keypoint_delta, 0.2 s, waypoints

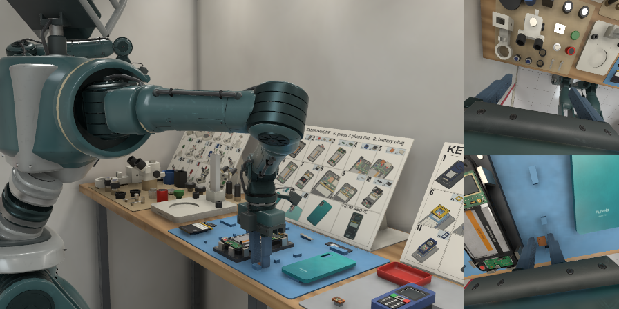R 65 403 978, 1 100 0, 59 -1 -80, 24. L -357 119 1551, 0 100 0, 60 0 -80, 110. Base. Camera 415, 0 17 99, 100 -1 0

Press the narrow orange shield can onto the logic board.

R500502499507500492493501512 L500500500 B500500500
